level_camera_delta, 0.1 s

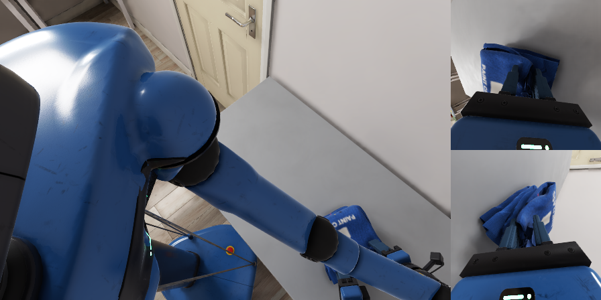R 270 906 24, 0 56 83, -20 -81 55, 31. L 393 905 71, -14 82 55, 29 57 -77, 32. Base. Camera 985, -8 90 44, 100 9 0

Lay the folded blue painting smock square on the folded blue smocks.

R502499497500500500503 L501500498499500499503 B500500500
